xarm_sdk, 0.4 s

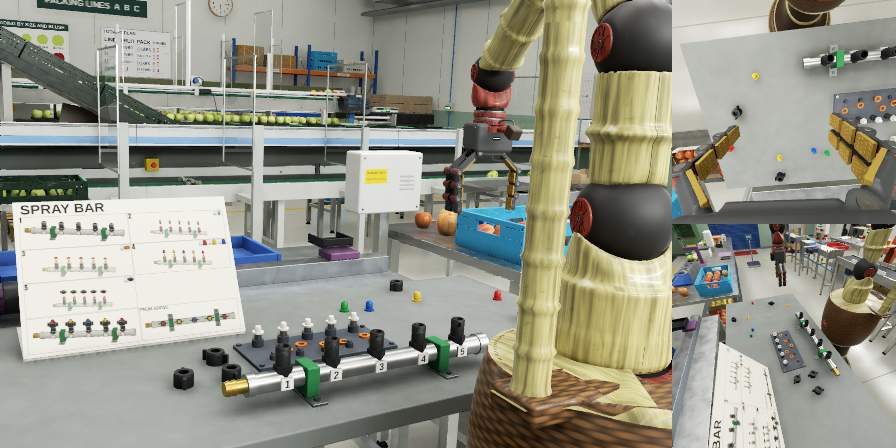R 517 -153 1121, 0 0 -100, 0 100 0, 132. Base. Camera -598 739 1337, 88 -44 -18, -44 -90 4
arm.set_servo_cartesian([516.9, -153.0, 1121.3, -179.9, -0.1, 180.0])
arm.set_gripper_position(850)
base.move(0.0, 0.0, 0.0)

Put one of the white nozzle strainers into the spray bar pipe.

arm.set_servo_cartesian([517.4, -152.6, 1121.0, -180.0, -0.1, 180.0])
base.move(43.2, 14.4, 3.1)
